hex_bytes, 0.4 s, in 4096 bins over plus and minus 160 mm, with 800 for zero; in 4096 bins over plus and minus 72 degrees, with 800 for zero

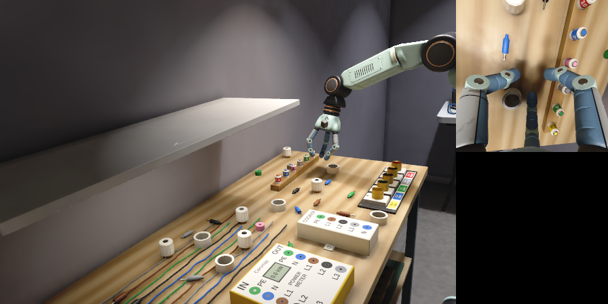R 305 426 1218, -29 94 -15, -56 -5 83, 41, tips 0 -28 146, 24 14 146, -25 14 146. Base. Camera 514, -3 30 95, 100 9 0

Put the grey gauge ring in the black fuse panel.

81DB6386173879F972B69800800800800800800800800800800800800
